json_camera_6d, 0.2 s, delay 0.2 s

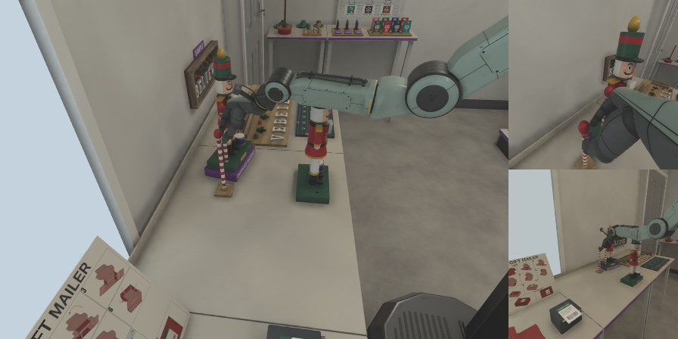R -94 -110 986, -47 78 40, -29 -57 77, 15, tips 20 32 148, 21 80 150, 8 52 89, -13 48 80. Base. Camera 739, -3 -79 -61
{"arm": {"position": [-0.094, -0.110, 0.986], "rotation": [-0.829, -0.248, -0.501, -0.294, -0.568, 0.769], "gripper": 0.015, "thumb": [0.020, 0.032, 0.148], "index": [0.021, 0.080, 0.150], "middle": [0.008, 0.052, 0.089], "ring": [-0.013, 0.048, 0.080]}, "base": [0.000, 0.000, 0.000]}

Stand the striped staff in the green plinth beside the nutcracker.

{"arm": {"position": [-0.105, -0.091, 0.996], "rotation": [-0.828, -0.251, -0.502, -0.291, -0.573, 0.767], "gripper": 0.018, "thumb": [0.019, 0.030, 0.148], "index": [0.020, 0.083, 0.150], "middle": [0.008, 0.052, 0.089], "ring": [-0.013, 0.048, 0.080]}, "base": [0.000, 0.000, 0.000]}
